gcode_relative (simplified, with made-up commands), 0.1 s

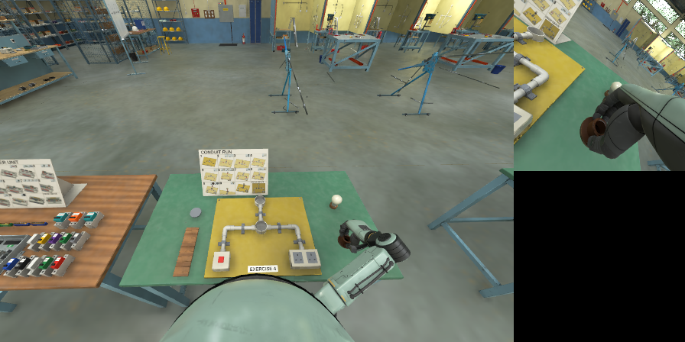R 451 -419 101, 1 0 -100, 100 -4 1, 32, tips 20 29 149, 31 80 150, 8 81 150, -13 50 70. Base. Head 0 45. Camera 110 -1 891, 71 0 -71, 0 -100 0

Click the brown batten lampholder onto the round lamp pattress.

G91 G1 X13.9 Y18.9 Z2.5 A-0.2 B-0.4 C-2.6 S16.9
